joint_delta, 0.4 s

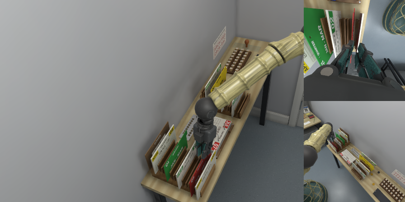R joints 138 12 48 94 -34 -58 -28, 731 91 206, 2 19 -98, -98 21 2, 15. Torso joints 458. Base. Camera 367 791 1317, 46 -55 -70, -85 -49 -17

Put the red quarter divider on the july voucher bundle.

R473427499438465418416500
